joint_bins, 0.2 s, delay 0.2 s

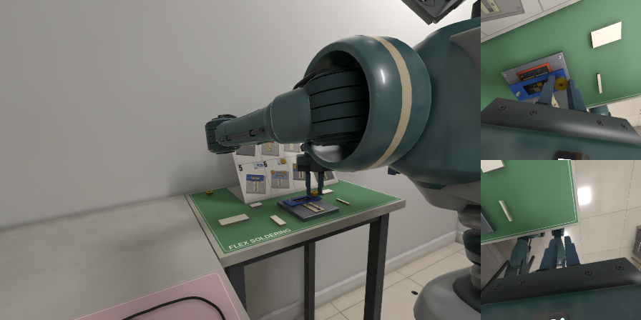R joints 120 48 -121 136 -81 71 71, 308 -172 956, -1 0 -100, 17 -99 0, 15. L joints 79 26 -88 109 80 -90 60, 390 54 893, 0 0 -100, -38 -93 0, 25. Torso joints 382. Base. Camera -232 440 1161, 95 -22 -21, -24 -97 -6

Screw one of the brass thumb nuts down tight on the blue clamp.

128 128 128 128 129 128 128 36 132 129 124 129 130 131 39 49 127 128 128 128
